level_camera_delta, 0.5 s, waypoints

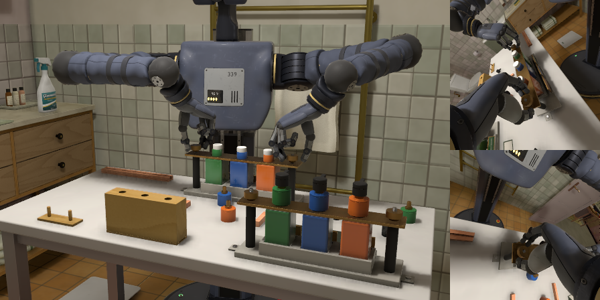R -76 299 1283, 0 100 0, 75 0 66, 35, tips 15 22 124, 24 72 125, 6 72 125, -10 41 65, -22 39 59. L 165 301 1180, 1 100 0, 95 0 -30, 35, tips 15 -21 124, 24 -72 126, 6 -72 126, -10 -41 66, -22 -38 59. Base. Camera 1277, 0 24 97, 100 0 0

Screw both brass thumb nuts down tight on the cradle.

R500501500500406500501t500501500i500500500m500499500r500499501l500500500 L501499501499401500501t500501500i500500500m499501499r500501500l500500500 B500500500
